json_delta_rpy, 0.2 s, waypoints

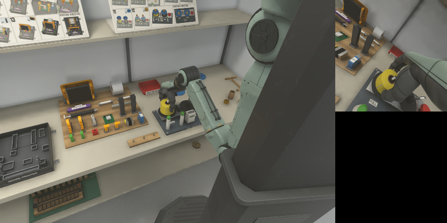R 458 178 87, 0 0 -100, 94 34 0, 65, tips 20 12 149, 31 96 150, 8 97 150, -13 52 67. Base. Camera -332 297 747, 74 -11 -67, -10 -99 6

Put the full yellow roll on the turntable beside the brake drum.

{"arm": {"position": {"x": 0.1, "y": 0.0, "z": -3.4}, "rotation": {"roll": 0.1, "pitch": -0.1, "yaw": 0.0}, "grip": 0.43, "thumb": {"thumb_x": 1.2, "thumb_y": 16.1, "thumb_z": -1.1}, "index": {"index_x": -0.6, "index_y": -8.8, "index_z": -0.7}, "middle": {"middle_x": -0.1, "middle_y": -7.1, "middle_z": -1.2}, "ring": {"ring_x": 0.0, "ring_y": 0.1, "ring_z": 0.0}}, "base": {"forward": 0.1, "left": 0.0, "turn_left": 0.0}}
